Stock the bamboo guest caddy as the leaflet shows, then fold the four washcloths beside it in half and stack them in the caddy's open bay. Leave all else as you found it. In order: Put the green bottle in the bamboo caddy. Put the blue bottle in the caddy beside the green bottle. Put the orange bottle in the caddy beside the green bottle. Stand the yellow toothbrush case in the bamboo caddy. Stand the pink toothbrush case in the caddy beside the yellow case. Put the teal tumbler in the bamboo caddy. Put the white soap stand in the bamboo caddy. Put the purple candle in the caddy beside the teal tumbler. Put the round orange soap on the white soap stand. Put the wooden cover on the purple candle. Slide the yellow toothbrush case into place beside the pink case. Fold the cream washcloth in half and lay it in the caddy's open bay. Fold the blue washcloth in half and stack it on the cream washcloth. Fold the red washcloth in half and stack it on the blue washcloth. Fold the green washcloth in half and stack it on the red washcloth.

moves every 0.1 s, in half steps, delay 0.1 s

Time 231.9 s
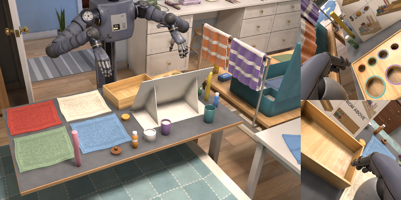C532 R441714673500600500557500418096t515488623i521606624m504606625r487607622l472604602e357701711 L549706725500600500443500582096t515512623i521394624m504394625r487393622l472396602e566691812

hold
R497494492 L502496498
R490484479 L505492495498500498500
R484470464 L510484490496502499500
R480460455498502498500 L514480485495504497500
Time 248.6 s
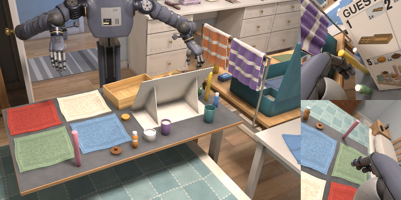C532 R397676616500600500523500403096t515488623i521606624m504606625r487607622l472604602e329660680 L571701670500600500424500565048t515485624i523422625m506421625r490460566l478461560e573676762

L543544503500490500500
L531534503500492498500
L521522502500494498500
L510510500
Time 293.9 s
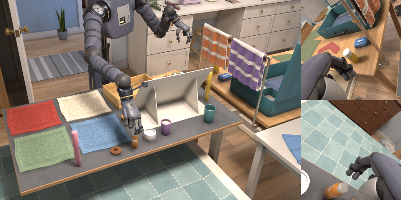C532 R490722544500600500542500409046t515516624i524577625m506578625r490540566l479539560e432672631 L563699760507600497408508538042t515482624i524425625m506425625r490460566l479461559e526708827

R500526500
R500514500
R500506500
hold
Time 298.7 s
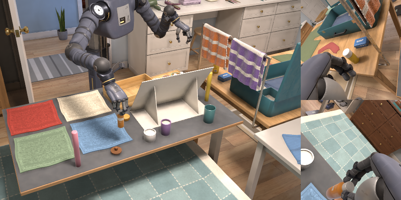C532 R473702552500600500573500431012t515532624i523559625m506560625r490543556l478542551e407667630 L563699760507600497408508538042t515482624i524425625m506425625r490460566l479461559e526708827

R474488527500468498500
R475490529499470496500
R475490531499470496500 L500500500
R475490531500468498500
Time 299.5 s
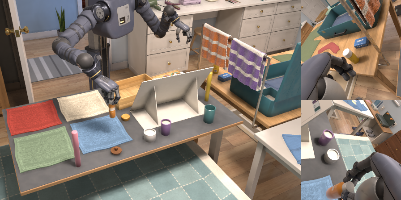C532 R462697564504600499596496472012t515532624i523559625m506560625r490543556l478542551e392661633 L563699760507600497408508538042t515482624i524425625m506425625r490460566l479461559e526708827

R490496512500488500500
R495496507500494500500
R498498502
hold
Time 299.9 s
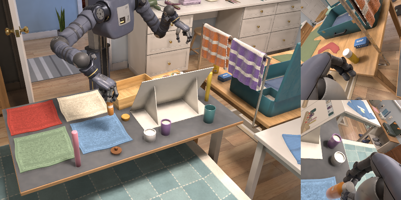C532 R459696567505600499598495482012t515532624i523559625m506560625r490543556l478542551e390660634 L563699760507600497408508538042t515482624i524425625m506425625r490460566l479461559e526708827

hold
hold
Re493478497
Re489462496
R500498500e491458495
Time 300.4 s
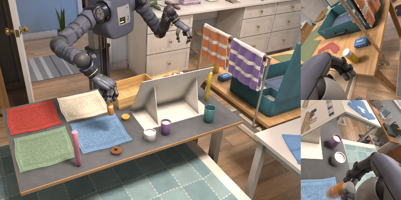C532 R459696567505600499598495482012t515532624i523559625m506560625r490543556l478542551e389658634 L563699760507600497408508538042t515482624i524425625m506425625r490460566l479461559e526708827

Re493464497
Re496474499
Rt501519494m500490495e498480498
Re498480498
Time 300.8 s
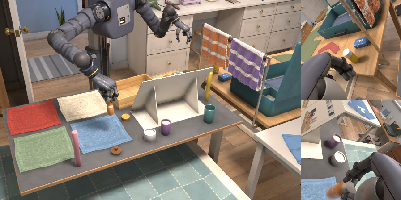C532 R459696567505600499598495482012t515532624i523559625m506560625r490543556l478542551e388651633 L563699760507600497408508538042t515482624i524425625m506425625r490460566l479461559e526708827

Re498482498
hold
Re500490498
hold
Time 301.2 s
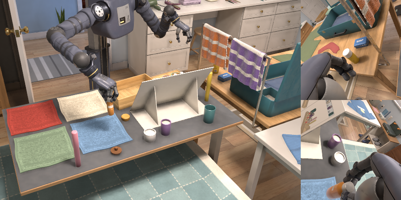C532 R460696567505600499598495482013t515531624i523559625m507559625r490543556l478542551e387647633 L563699760507600497408508538042t515482624i524425625m506425625r490460566l479461559e526708827

Re500488500 Le500500500
R499500504
R501496518
R503502538
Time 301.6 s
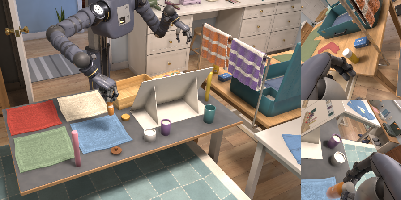C532 R459696567505600498598494482013t515531624i523559625m507559625r490543556l478542551e387645633 L563699760507600497408508538042t515482624i524425625m506425625r490460566l479461559e526708827

R506498558500500502500
R509496576
R511496587502500502500e460460527
R510496592503500504500
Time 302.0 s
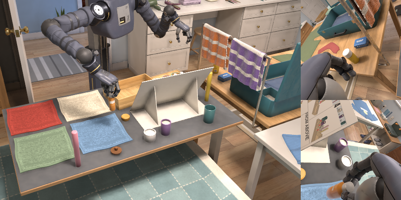C532 R461696579504600499598496482013t515531624i523559625m507559625r490543556l478542551e380637637 L563699760507600497408508538042t515482624i524425625m506425625r490460566l479461559e526708827

R510496594
R510498594500500502500
R512496593500500502500
R514498593503498504500
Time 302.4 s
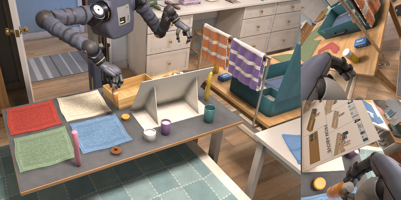C532 R463696600502600499598498482013t515531624i523559625m507559625r490543556l478542551e373628643 L563699760507600497408508538042t515482624i524425625m506425625r490460566l479461559e526708827

R525498587
R538498581
R551498574500498500500
R561500571
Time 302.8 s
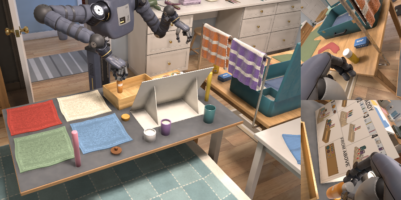C532 R468695619500600500598500482013t515531624i523559625m507559625r490543556l478542551e372623645 L563699760508600497408508538042t515482624i524425625m506425625r490460566l479461559e526708827

R565500568502498500500
R567500568502496500500
R567500568
R565500568500498500500
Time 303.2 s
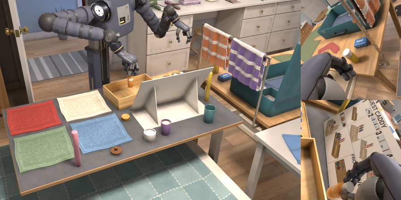C532 R482695635500600500599500485013t515531624i523559625m507559625r490543556l478542551e379634638 L563699760508600497408508538042t515482624i524425625m506425625r490460566l479461559e526708827

R565498568
R567500568500496500500
R567500568
R565500570e608574489
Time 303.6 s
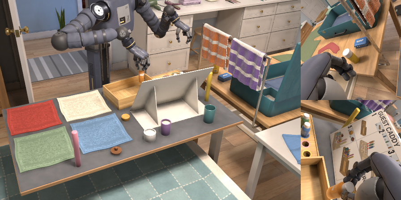C532 R497695650500600500599500487013t515531624i523559625m507559625r490543556l478542551e396656631 L563699760508600497408508538042t515482624i524425625m506425625r490460566l479461559e526708827

R565498570500498500500
R567498568498496500500t502520493
R565500568498496500500
R565500568500496498500
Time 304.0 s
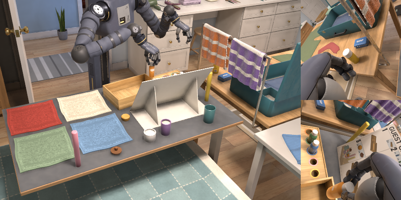C532 R511695665500600500599500488013t515531624i523559625m507559625r490543556l478542551e420671630 L563699760508600497408508538042t515482624i524425625m506425625r490460566l479461559e526708827

R566500566
R568500563500498500500
R566500555500498500500
R565502550500498500500
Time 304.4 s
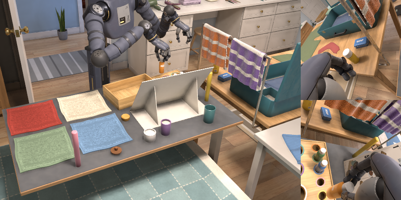C532 R526695679500600500600500491012t515531624i523559625m507559625r490543556l478542551e443678635 L563699760508600497408508538042t515482624i524425625m506425625r490460566l479461559e526708827

R567502545
R568502541500498498500
R568500541
R568502541500498500500
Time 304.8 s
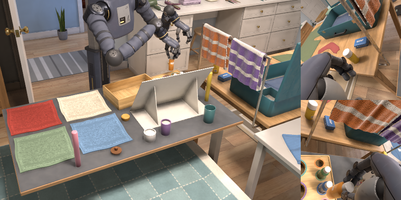C532 R541696689500600500600500492012t515531624i523559625m507559625r490543556l478542551e460679643 L563699760508600497408508538042t515482624i524425625m506425625r490460566l479461559e526708827

R568502541
R568502541500498498500e555486537
R563506538
R556514531500498498500e540486530
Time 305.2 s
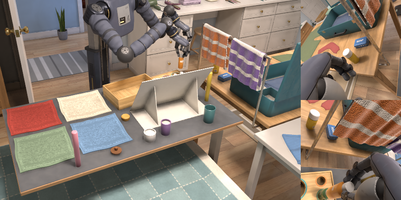C532 R557696699499600500600501493012t515531624i523559625m507559625r490543556l478542551e474677652 L563699760508600497408508538042t515482624i524425625m506425625r490460566l479461559e526708827

R538522522e524492520
R522526510
R511532504
R504538499
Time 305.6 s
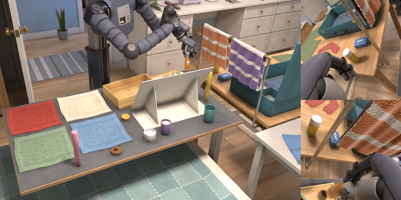C532 R566701704500600499600500494012t515531624i523559625m507559625r490543556l478542551e480676658 L563699760507600497408508538042t515482624i524425625m506425625r490460566l479461559e526708827

R502542498
R501544496
R499540496
R500532498
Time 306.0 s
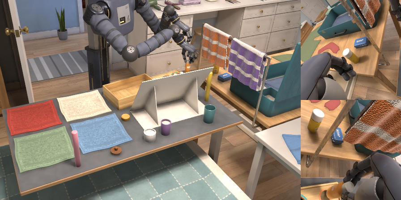C532 R567710703500600500600500494012t515531624i523559625m507559625r490543556l478542551e478680659 L563699760507600497408508538042t515482624i524425625m506425625r490460566l479461559e526708827

R500526498
R500518498
hold
R498502500
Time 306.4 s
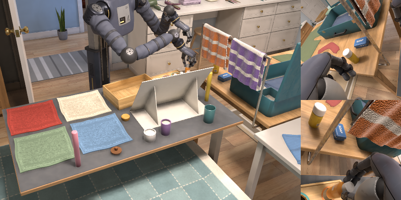C532 R567716703500600500600500494012t515531624i523559625m507559625r490543556l478542551e477683659 L563699760507600497408508538042t515482624i524425625m506425625r490460566l479461559e526708827

hold
hold
R500502500
R500506500
R500510500
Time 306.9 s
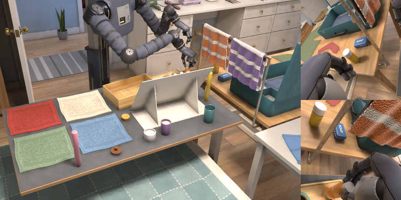C532 R567716703500600500600500494012t515531624i523559625m507559625r490543556l478542551e477683659 L563699760507600497408508538042t515482624i524425625m506425625r490460566l479461559e526708827

R500512500
R500512500
R500512500
R500510498
